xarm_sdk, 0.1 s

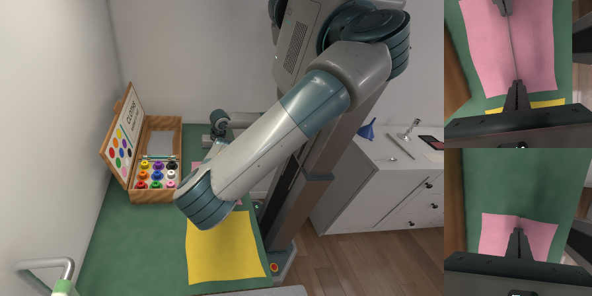R 287 -93 799, 1 0 -100, -100 3 -1, 2. L 294 83 799, 1 -1 -100, -100 3 -1, 2. Camera 429 639 1546, -17 -74 -65, -98 13 12
right.set_servo_cartesian([287.3, -92.7, 799.5, -179.5, 0.1, -91.9])
right.set_gripper_position(16)
left.set_servo_cartesian([293.5, 83.0, 799.4, -179.6, -0.3, -92.0])
left.set_gripper_position(16)

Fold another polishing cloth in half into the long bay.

right.set_servo_cartesian([288.8, -92.6, 831.7, -177.8, 0.0, -91.4])
right.set_gripper_position(21)
left.set_servo_cartesian([292.9, 83.5, 832.7, -177.5, -0.1, -91.2])
left.set_gripper_position(21)
